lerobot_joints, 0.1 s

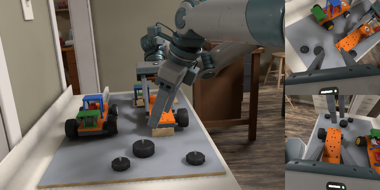R joints 41 41 -29 104 -92 83 -38, 615 -178 53, 13 69 -71, 98 -19 0, 66. L joints 89 24 -89 100 -100 64 41, 651 -39 90, 23 -39 -89, -63 -76 17, 68. Torso joints 614. Camera 813 598 343, -18 -94 -29, -98 21 -7
{"right_j1.pos": 41.3, "right_j2.pos": 41.5, "right_j3.pos": -29.2, "right_j4.pos": 104.1, "right_j5.pos": -92.3, "right_j6.pos": 82.5, "right_j7.pos": -38.5, "right_grip.pos": 51, "left_j1.pos": 88.7, "left_j2.pos": 23.9, "left_j3.pos": -89.2, "left_j4.pos": 100.2, "left_j5.pos": -99.9, "left_j6.pos": 64.4, "left_j7.pos": 40.6, "left_grip.pos": 53, "t1.pos": 614.3}

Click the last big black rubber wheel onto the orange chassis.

{"right_j1.pos": 41.4, "right_j2.pos": 41.5, "right_j3.pos": -29.3, "right_j4.pos": 104.2, "right_j5.pos": -92.4, "right_j6.pos": 82.7, "right_j7.pos": -38.3, "right_grip.pos": 43, "left_j1.pos": 81.8, "left_j2.pos": 33.3, "left_j3.pos": -87.2, "left_j4.pos": 106.0, "left_j5.pos": -112.3, "left_j6.pos": 47.5, "left_j7.pos": 30.3, "left_grip.pos": 53, "t1.pos": 614.3}
